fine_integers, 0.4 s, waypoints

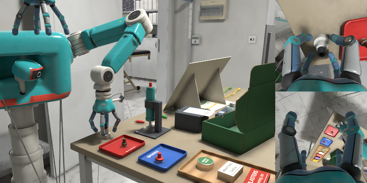R 419 27 410, 0 0 -100, 0 100 0, 126, tips 0 -73 123, 72 0 123, 0 72 123, -72 0 123. L 366 242 37, 0 1 -100, 58 81 1, 56, tips 0 35 123, 34 0 123, 0 -35 124, -35 0 124. Camera 1216 -155 410, -82 53 -23, 54 84 0
41856,2681,40990,-2,-31402,-3,12610,0,-7254,12323,7236,0,12329,0,7235,12329,-7235,0,12329,36629,24168,3679,9557,29924,169,5612,0,3482,12334,3444,0,12336,0,-3470,12360,-3468,0,12360

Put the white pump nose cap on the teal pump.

41826,2685,41009,0,-31411,-4,12610,0,-7253,12323,7235,0,12329,0,7235,12329,-7235,0,12329,36653,24252,1557,9539,29900,179,5626,0,3424,12329,3455,0,12353,0,-3481,12354,-3496,0,12365
